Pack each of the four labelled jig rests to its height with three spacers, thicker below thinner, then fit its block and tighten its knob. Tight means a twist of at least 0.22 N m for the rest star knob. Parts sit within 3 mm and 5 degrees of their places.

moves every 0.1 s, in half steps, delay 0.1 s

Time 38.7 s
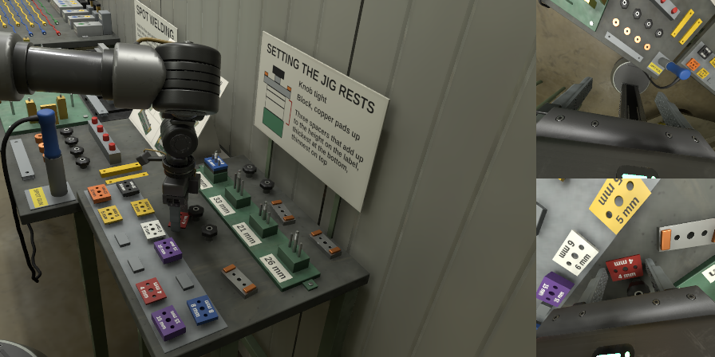C532 R462671465500600500507500600066e472566417 L339587522500600500579500439110e289511560

hold
R500500500
hold
hold
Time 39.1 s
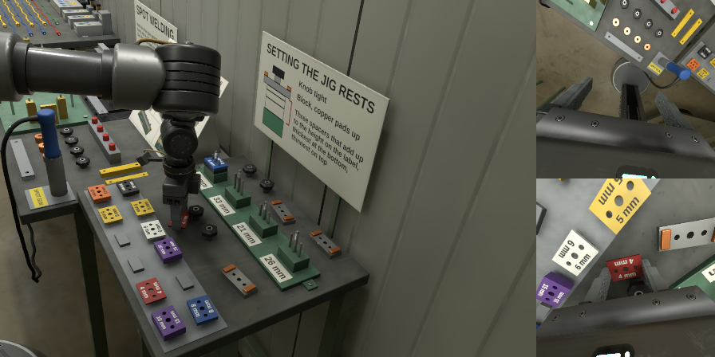C532 R462671465500600501507499600055e472567416 L339587522500600500579500439110e289511560

hold
R494494501
R487488502
R487478502
R490468500
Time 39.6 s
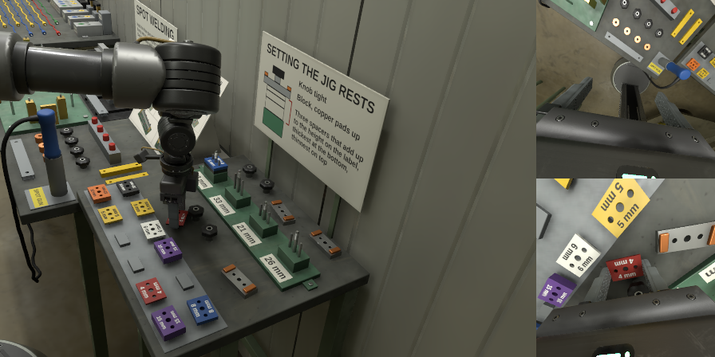C532 R460668466500600501507499600055e473565416 L339587522500600500579500439110e289511560

R493458503
R502452513498496500500
R515446538498484500500
R528442565500470500500e488456551
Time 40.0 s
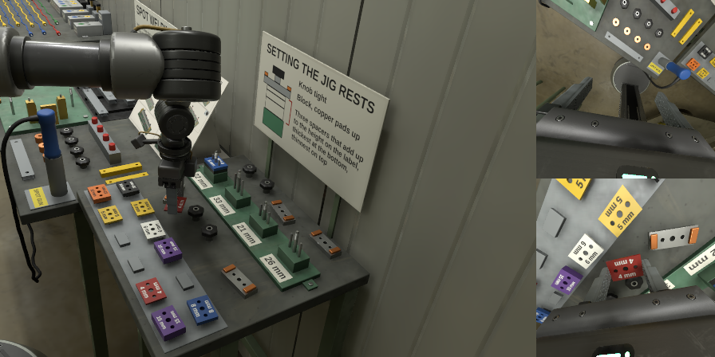C532 R460658470501600500501500600055e472559418 L339587522500600500579500439110e289511560

R536448585500462500500
R540458594500460500500
R540466596500460500500
R542470596500460498500
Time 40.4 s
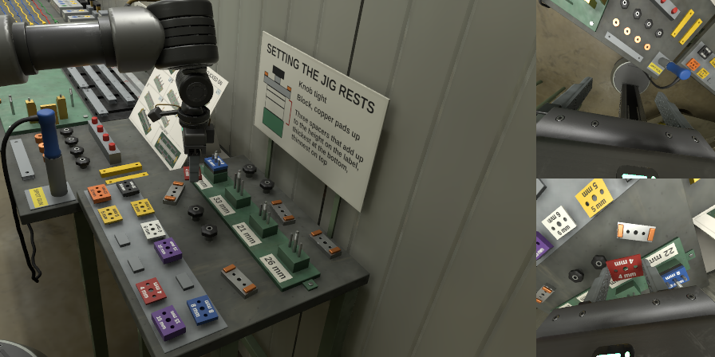C532 R469648489500600500472500596055e467552434 L339587522500600500579500439110e289511560

R542476596500460498500
R538484592500462500500
R529500569500474498500
R518514542500488498500
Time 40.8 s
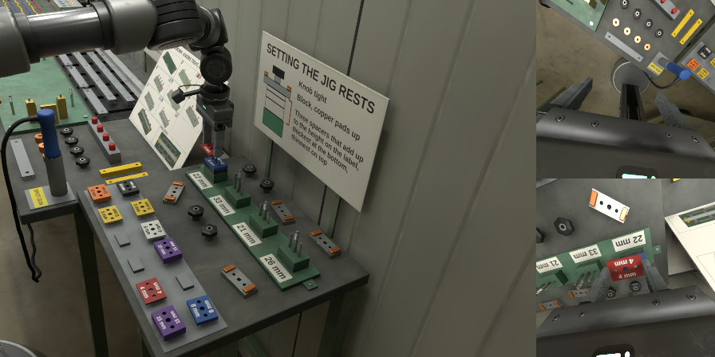C532 R477645508500600500448500585055e457553454 L338587522500600500579500439110e289511560

R509514518
hold
R502500498502500498500
hold
